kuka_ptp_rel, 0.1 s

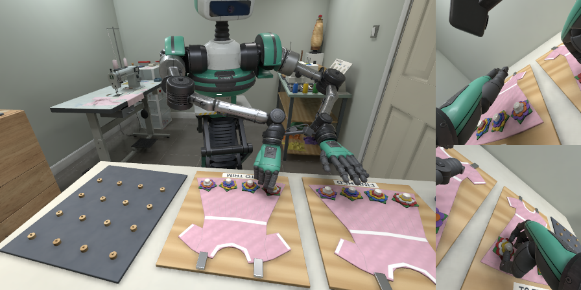R joints 82 -1 -98 70 -139 86 -75, 552 74 823, 2 0 -100, 89 -45 1, 12, tips 17 27 106, 17 66 108, 7 44 74, -10 40 66, -22 39 59. L joints 46 63 -63 105 0 -31 76, 598 245 852, 48 -9 -87, -86 12 -49, 30, tips 55 -104 74, 27 -143 97, 4 -154 102, -18 -145 97, -39 -121 88. Torso joints 248. Base. Camera 1083 -152 1264, -89 10 -45, 13 99 -3

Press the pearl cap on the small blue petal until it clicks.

R: PTP_REL {A1 0.60, A2 0.50, A3 1.39, A4 1.21, A5 0.01, A6 1.45, A7 -0.67}
R: GRIP(12.4)
L: PTP_REL {A1 0.17, A2 0.16, A3 0.01, A4 0.24, A5 0.22, A6 -0.11, A7 -0.11}
L: GRIP(29.6)
SET_torso({t1 -1.2})
